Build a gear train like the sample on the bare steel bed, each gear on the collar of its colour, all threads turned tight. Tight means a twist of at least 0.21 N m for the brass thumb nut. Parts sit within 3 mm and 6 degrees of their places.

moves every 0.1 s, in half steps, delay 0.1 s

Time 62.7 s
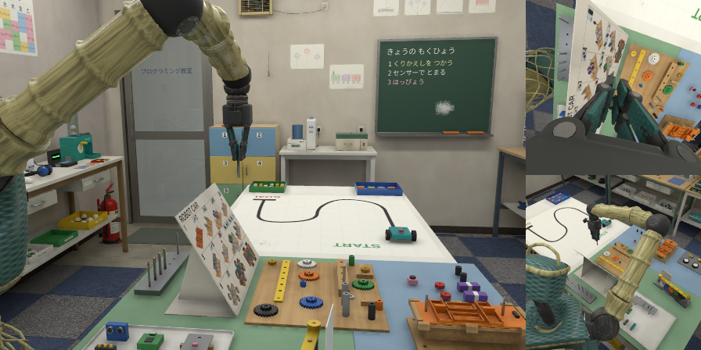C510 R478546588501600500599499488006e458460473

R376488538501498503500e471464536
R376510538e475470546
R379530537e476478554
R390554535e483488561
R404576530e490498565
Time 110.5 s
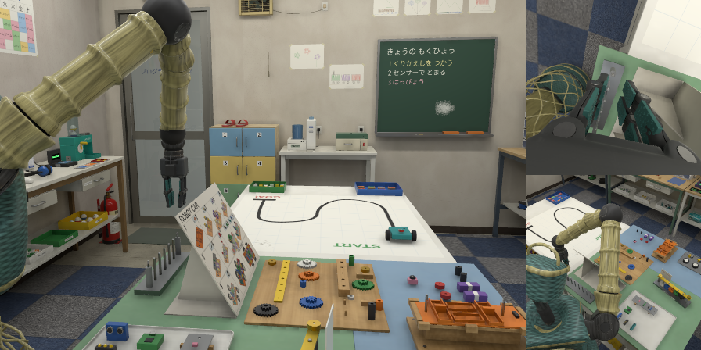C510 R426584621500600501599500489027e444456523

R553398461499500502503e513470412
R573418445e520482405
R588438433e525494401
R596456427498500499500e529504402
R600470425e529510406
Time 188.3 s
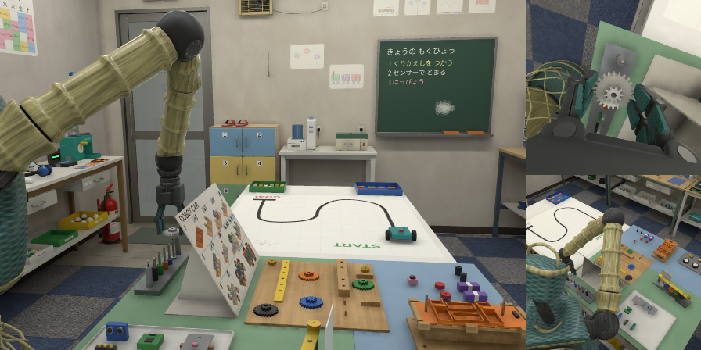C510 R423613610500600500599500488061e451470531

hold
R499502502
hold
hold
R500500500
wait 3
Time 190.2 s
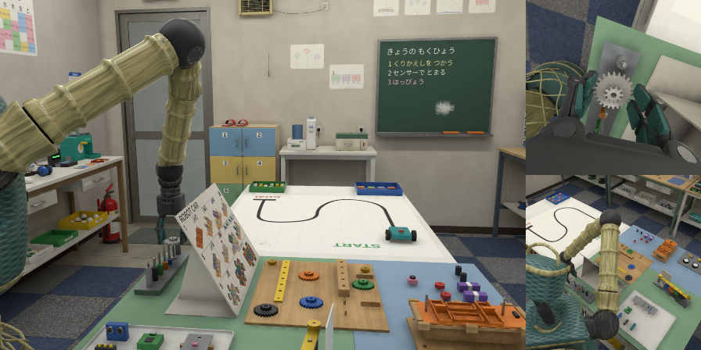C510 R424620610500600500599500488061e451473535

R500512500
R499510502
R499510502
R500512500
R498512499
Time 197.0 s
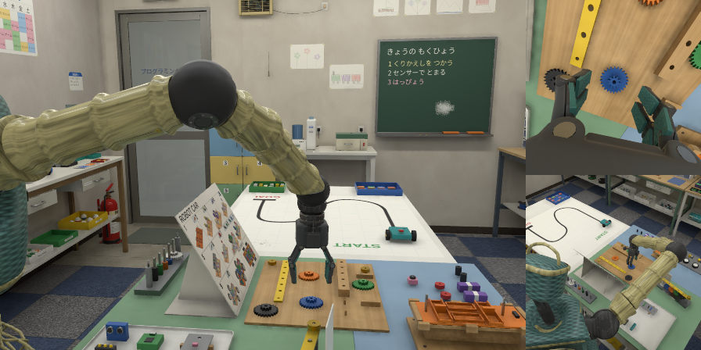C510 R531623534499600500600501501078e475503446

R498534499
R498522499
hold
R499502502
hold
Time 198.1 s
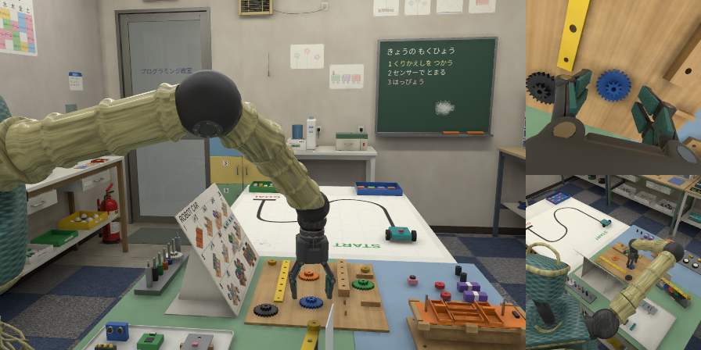C510 R531633534500600500600500501078e478508451

R498518499
R498512499
R499506502
hold
hold
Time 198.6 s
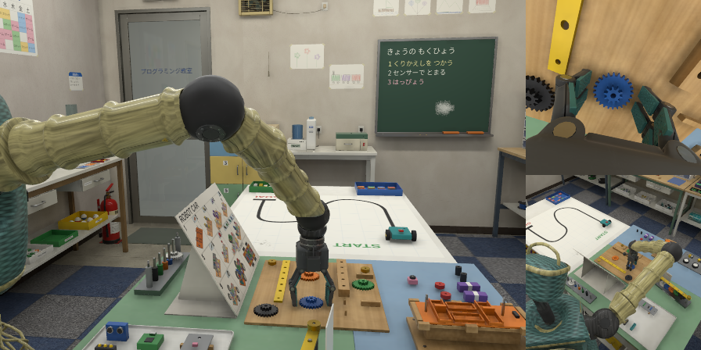C510 R531637534500600500600500501078e478509452

R500498500500500500460
R500498500500500500460
R497498501500500500460
R497498501500500500460
R499498502500500500490
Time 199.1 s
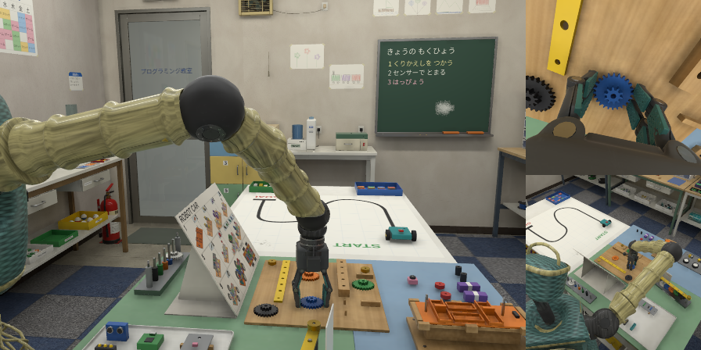C510 R531637534500600500600500501061e478509452

R499498502500500500490
R500500500500500500490
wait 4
R496470502e494490487
R491440506e490478479
R476410515e484458477
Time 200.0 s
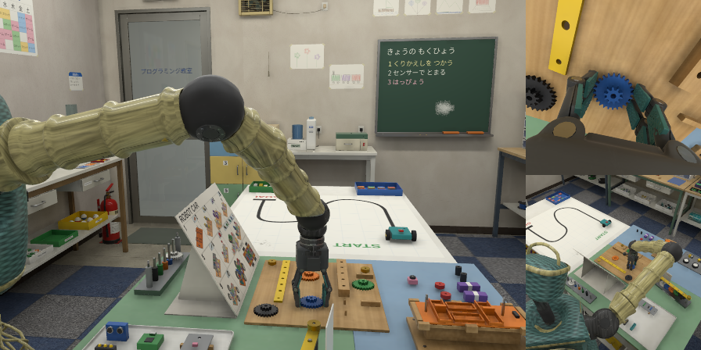C510 R531635534500600500600500501061e478508451

R459396526e480448480
R443392534498502499500e478444486
R436394539497504501500e479446491
R431398543499504502500
R427402545499504502500
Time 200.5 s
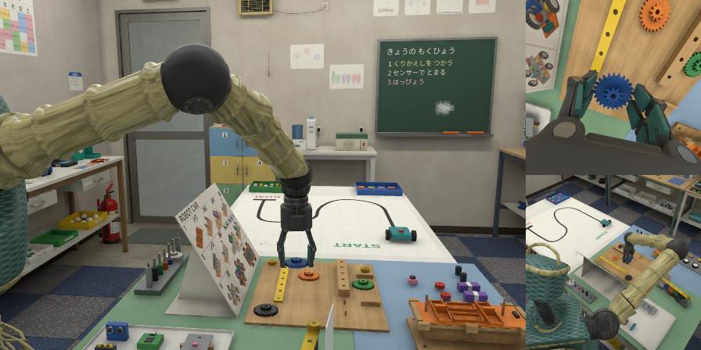C510 R519608541501600500600499499061e473495445

R423408547499504502500
R419410550499506502500e479448513
R417414553499506502500e480452516
R414418553501506503500e478450522
R410420556501508503500e478446529
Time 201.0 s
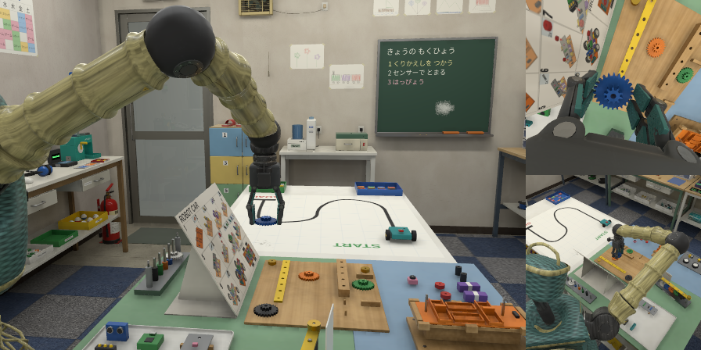C510 R497581555501600500600499494061e465477448

R407424556499508502500e478446533
R406432558499506502500e476448539
R404438558499506502500e475448546
R400444561499508502500e476448551
R396450566502508501500e474450557
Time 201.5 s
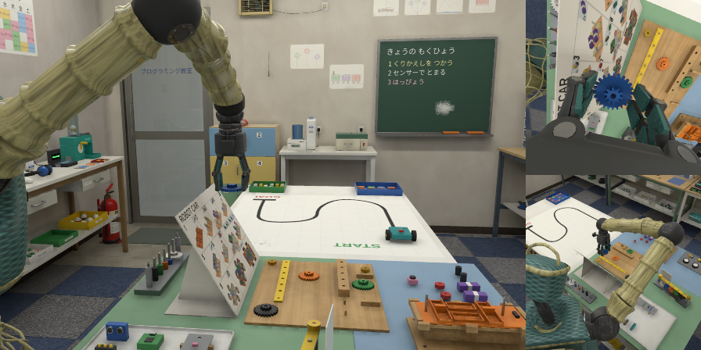C510 R472563570501600500599499487061e458462459

R391466567502506501500e473454566
R391480567499506502500e473458573
R394502566499506502500e476466583
R397524564501506503500e479474589
R406552558e484486593
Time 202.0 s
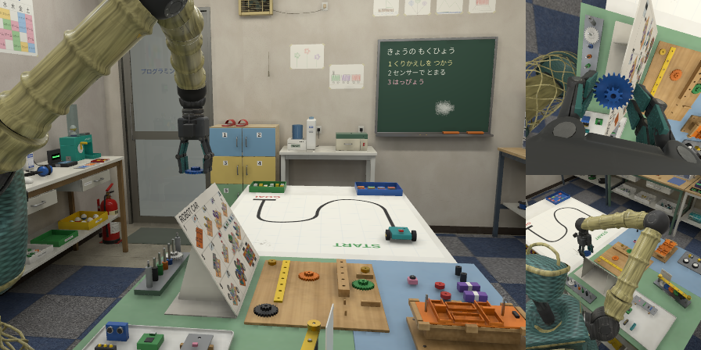C510 R443557587501600499598499481061e451451480

R416574550502504501500e490500594
R436592539e497512592
R451600530502502501500e502520588
R465602520e506526578
R475598512e507530569
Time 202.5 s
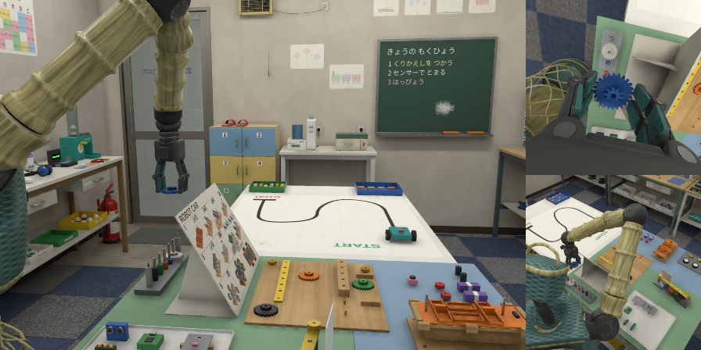C510 R426579598500600499598499478061e450454505

R484592509e508532560
R489584505e507532555
R493574503e504528548
R496564502e504526541
R497556501e505524537
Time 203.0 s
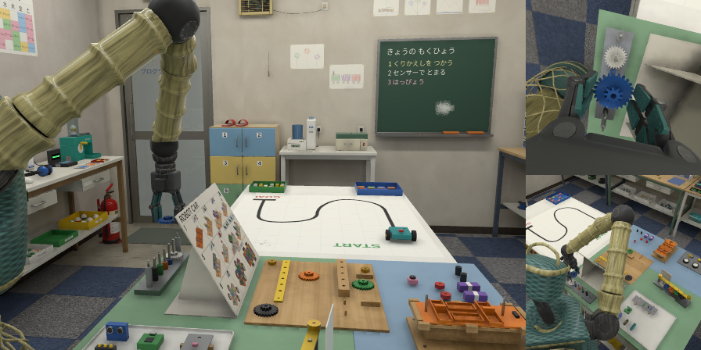C510 R423600600500600500598500478061e451461517

R498548499e503522531
R497540501
R499530502
R500522500
R500514500
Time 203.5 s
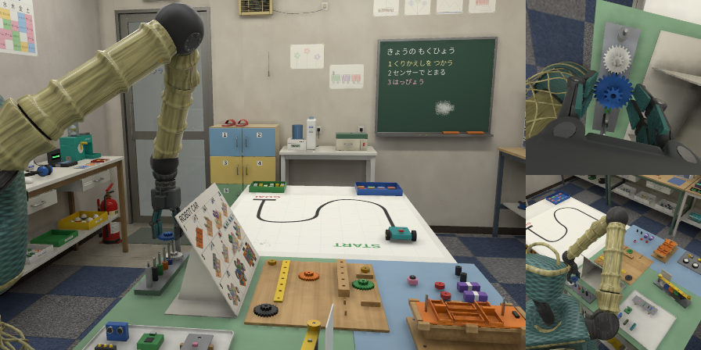C510 R422613600500600500598500478061e452466525

R500506500
hold
R498500499
hold
hold
hold
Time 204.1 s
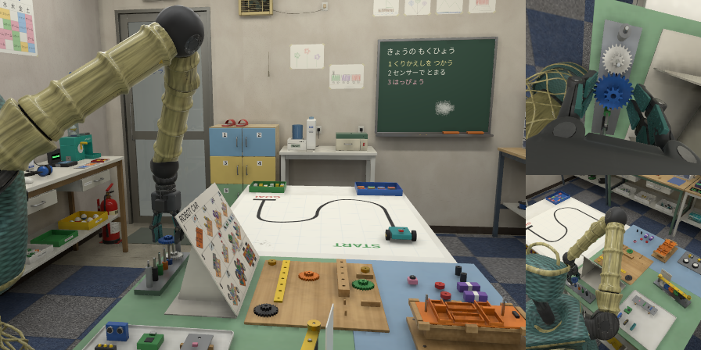C510 R422615600500600500598500478061e452467526

R500502500
R500506500
R499510502
R499512502
R500512500
R501510498
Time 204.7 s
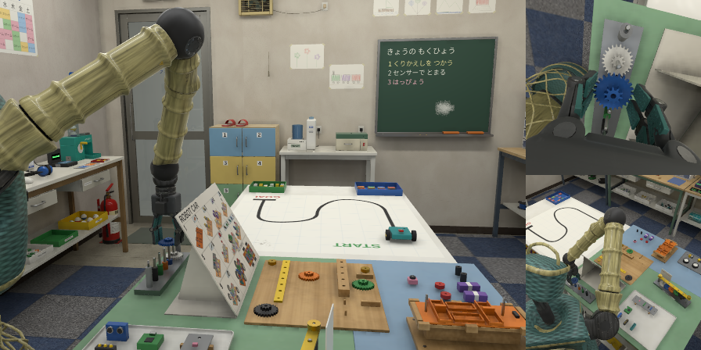C510 R422618600500600500598500478061e452468528

R500510500
R500512500e505510503
R498512499
R498510499
R500510500
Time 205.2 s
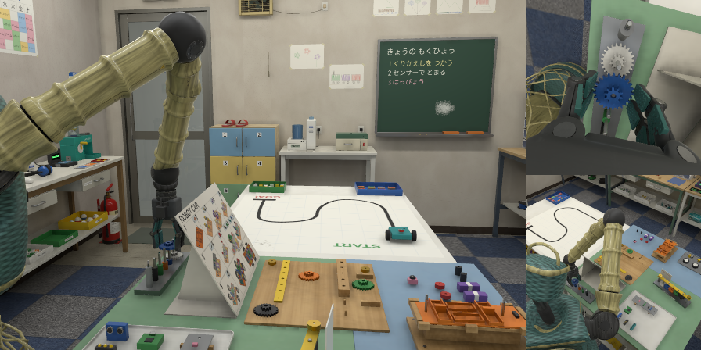C510 R422620600500600500598500478061e452470529

R499510502
R499512502
R500512500
R498510499
R498510499
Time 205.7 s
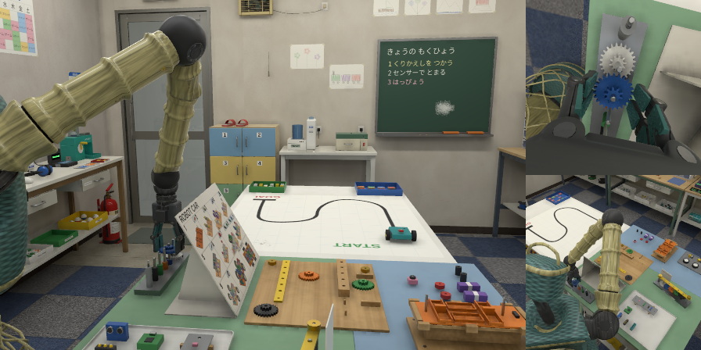C510 R422624600500600500598500478061e452472532

R500510500
R500512500
R500512500
R500510500
R500510500
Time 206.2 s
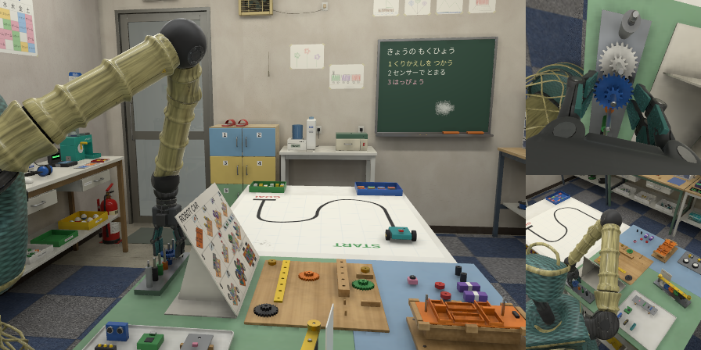C510 R422627600500600500598500478061e452473534

R500510500e505510503
R500510500
R500510500
R498512499
R497512501
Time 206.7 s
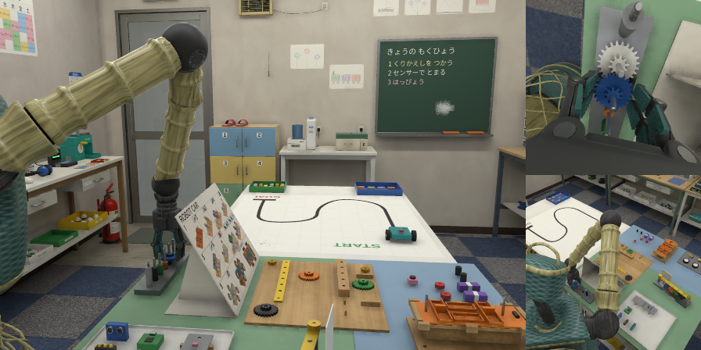C510 R422630600500600500598500478061e452475536

hold
R500500500
hold
hold
hold
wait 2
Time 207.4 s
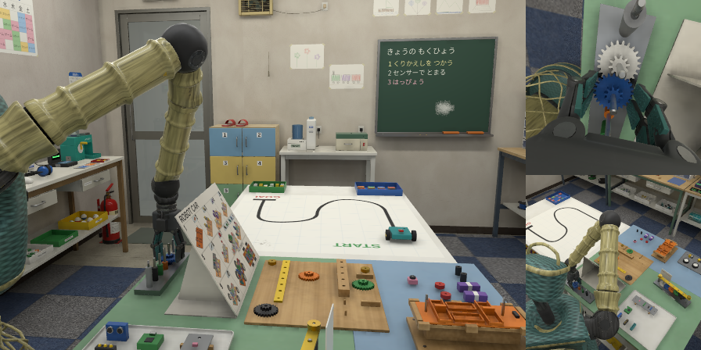C510 R422630600500600500598500478061e452476536

R499500502500500500513
hold
hold
hold
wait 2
R500472500
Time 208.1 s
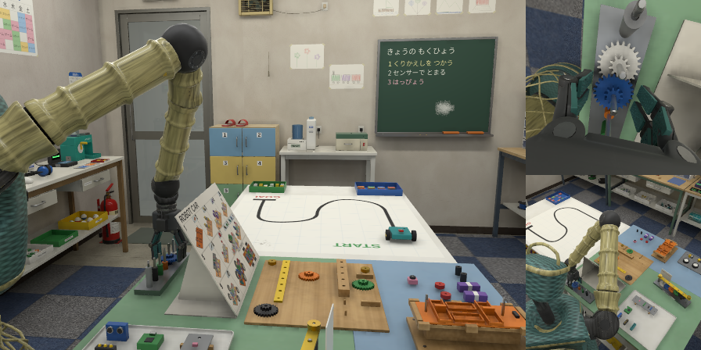C510 R422630600500600500598500478074e452476536

R500440500
R500408500e500452442
R500388500e501448426
R502376501e495444420
R504374501e494448419
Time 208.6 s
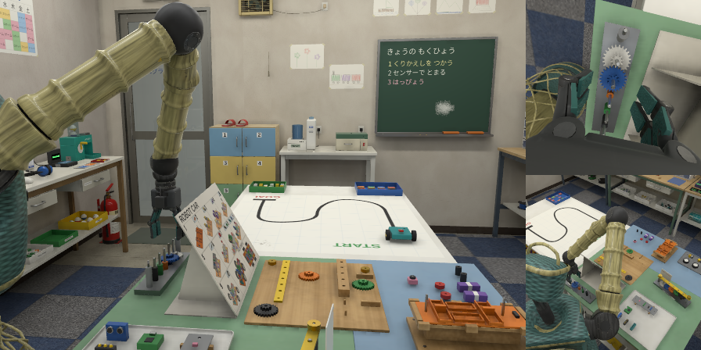C510 R422606600500600500598500478074e451462521

R510374499e494452419
R518376495499500502504e494460419
R528378494e497468418
R540380493497498501500e500476421
R557390490498496499500e502484425
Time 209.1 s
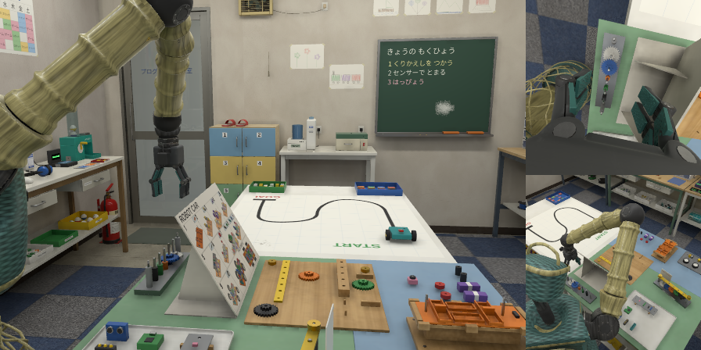C510 R429572599500600500598500479078e450452498

R573406488e507494428
R590430483499498502500
R605452479499496502500
R616482476498496499500e527528456
R621506477e532538466
